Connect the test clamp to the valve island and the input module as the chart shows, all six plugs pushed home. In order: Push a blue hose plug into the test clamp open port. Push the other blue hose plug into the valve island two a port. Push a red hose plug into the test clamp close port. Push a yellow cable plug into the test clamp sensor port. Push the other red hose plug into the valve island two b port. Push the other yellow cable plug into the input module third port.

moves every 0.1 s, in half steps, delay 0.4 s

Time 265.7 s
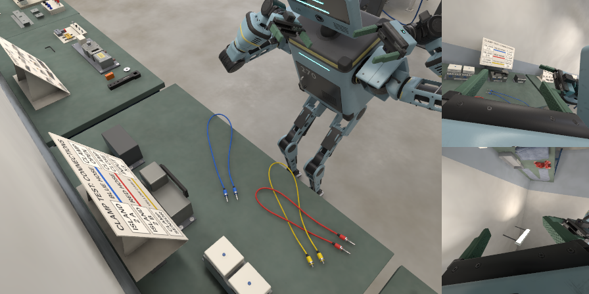C550 R558634474524507403589537525110e505695546 L603626452403506476475483595110e704670426

hold
B502502502
B507506509
B513513517
B520519526
B526525533
B530530539
B533533543
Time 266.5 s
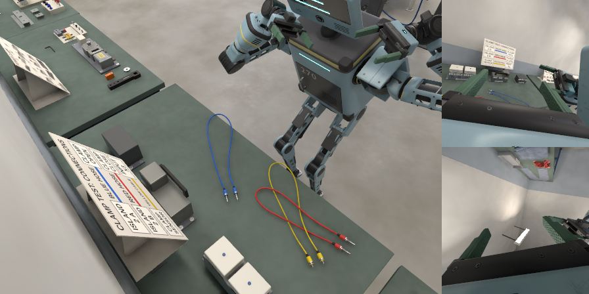C550 R559634469526507404589537527110e504695539 L605626449404506473473484595110e706670425

B535535546
B536536548
B536536547
B535534546
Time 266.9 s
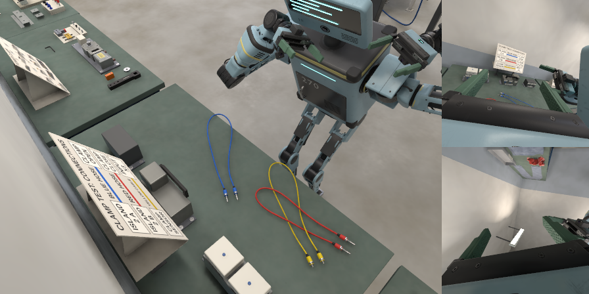C550 R566634444537507407585537537110e503695508 L614626429408506462462483591110e717670417

B532531542
B528527536
B522522529
B517517522
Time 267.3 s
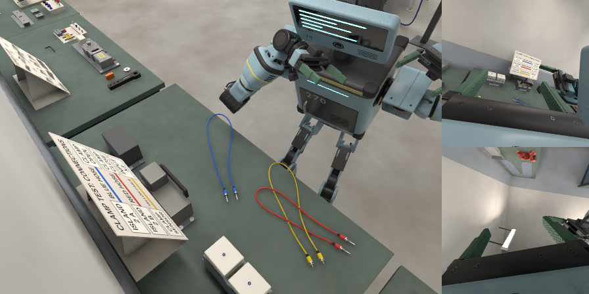C550 R578634414550507414579537549110e507695469 L628627406414506450449483585110e732670410

B511511515
hold
hold
hold
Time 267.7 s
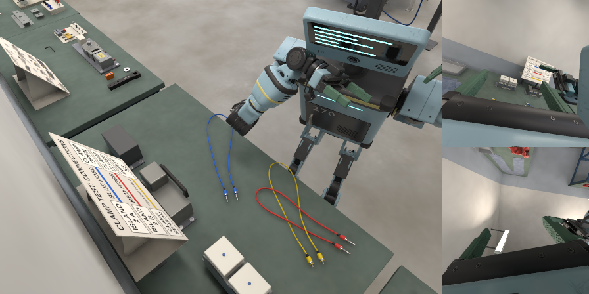C550 R589634396558507419574537556110e513695444 L639627393419506442442483579110e742670406

hold
hold
hold
hold
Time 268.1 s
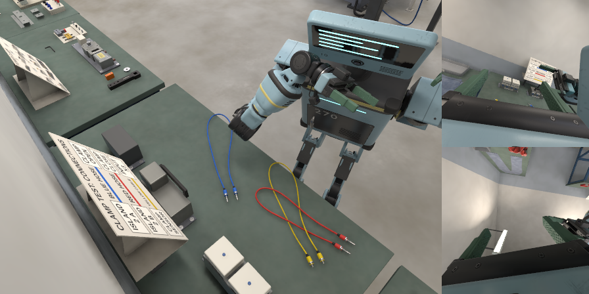C550 R590634395559507420573537557110e514695441 L640626392420506441441484579110e743670406

hold
hold
hold
hold
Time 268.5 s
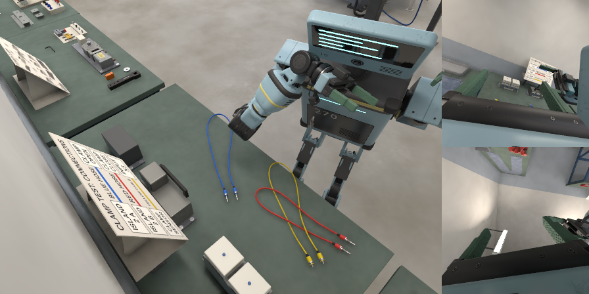C550 R590634394559507419573537557110e514695441 L640626392420506441441483579110e743670406

hold
R502502502500498500500
R506506503502496500500
R509510505504492500500e493500507
R511512507506490499500e487498509
R511514509506488499500e487498509
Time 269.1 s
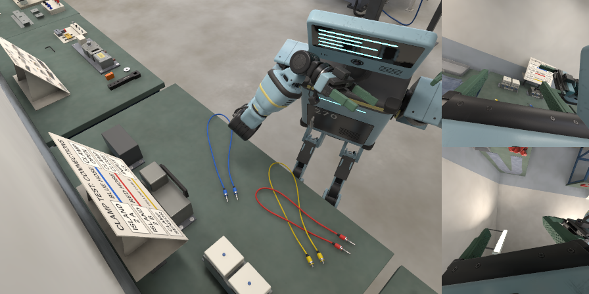C550 R590634395559507420573537557110e514695441 L640626392420506441441483579110e743670406

R513516513508486499500e487500509
R515518515508484499500e485500511
R516520519510482497500e483502514
R516522521512482495500e481502516
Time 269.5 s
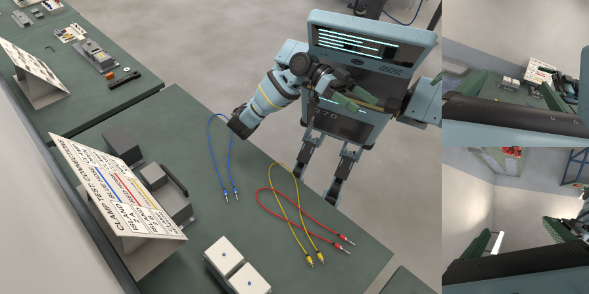C550 R593637396565510425569534564110e512695443 L640627392420506441441483579110e743670406

R516522523514480495500e480500518
R514520525517478492500e478500520
R513520527519478488500e476502522
R511518529521478486500e476504524
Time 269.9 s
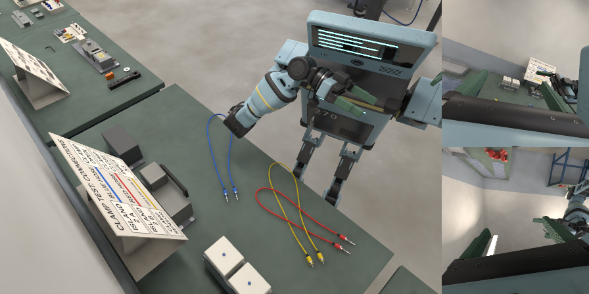C550 R596641400574513434561528574110e508695446 L640626392420506441441483579110e743670406

R507514531523478486500e476502524
R505510532524478482500e475500529
R501506530526478477500e473502531
R495500527530480475500e473502531
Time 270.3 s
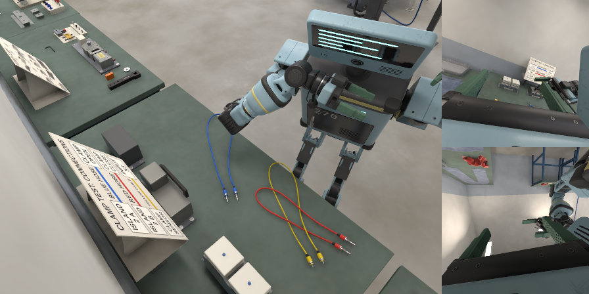C550 R599645406585515449549512586110e503696450 L640626392420506441441483579110e743670406

R488494521532484473500e473502533
R484488518533486469500e473500537
R477484512535488466500e474500539
R470482501537492464500e474502539
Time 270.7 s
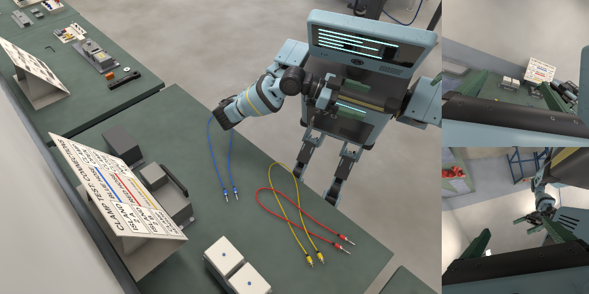C550 R599647412594509466535487593110e498696457 L640627392420506441441483579110e743670406

R463478492538496460500e476502541
R454476482542500458500e476500543
R445478473544504458500e476500544
R436484462544508458500e478500544
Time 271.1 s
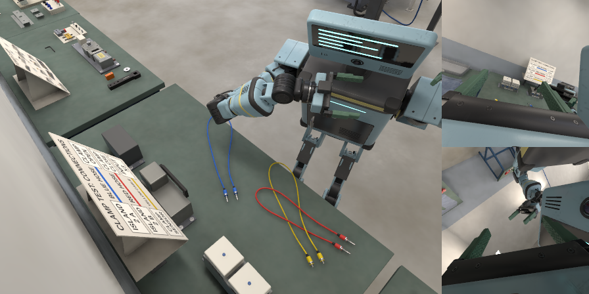C550 R594643415597493475519456588110e492696465 L640627392420506441441483579110e743670406

R429488453544512456500e480498546
R420498445548516455500e481498548
R412510440548520457500e483498548
R403522437550524457500e483498550
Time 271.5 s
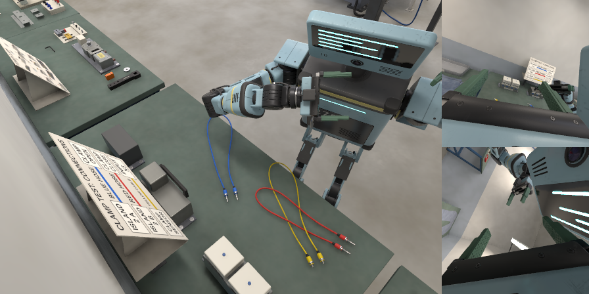C550 R582639409590472467502427568110e487696475 L640626392420506441441483579110e743670406

R398534438550526457500e485496552
R394548442550526459500
R390564446550528461500
R389576454552530461500e491498549
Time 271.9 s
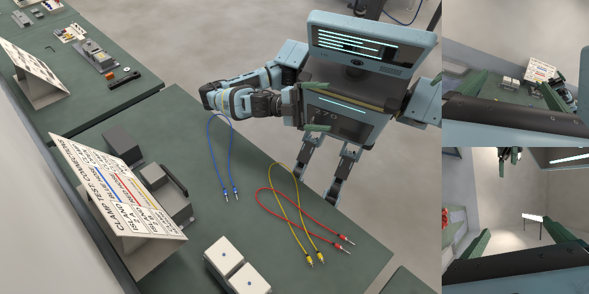C550 R563640396571461442482410538110e483695486 L640626392420506441441483579110e743670406

R390586466553530463500e493496549
R393596478553530465500e494494547
R401602490551528465500e496494545
R408606501551528467500e496494547
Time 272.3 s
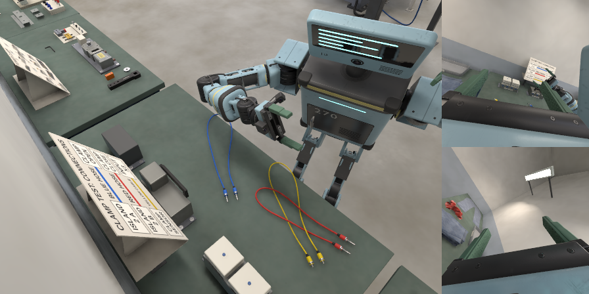C550 R539653384546470416458410509110e480694496 L640626392420506441441483579110e743670406

R415608512549526469500e500494540
R424608523549524469500e500494542
R433606533547522471500
R444600542543522472500
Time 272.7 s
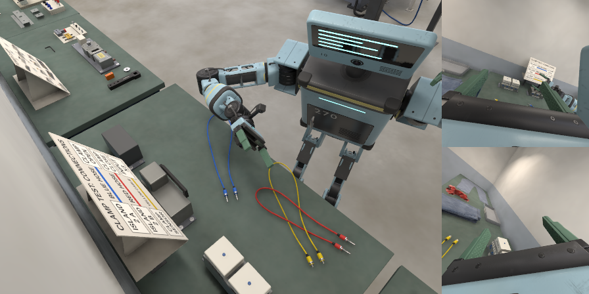C550 R517675381521497402435425488110e479693507 L641626392420506441441483579110e743670406

R452596547541520472500
R463588552540516474500
R471582553538514476500
R479572552536514476500
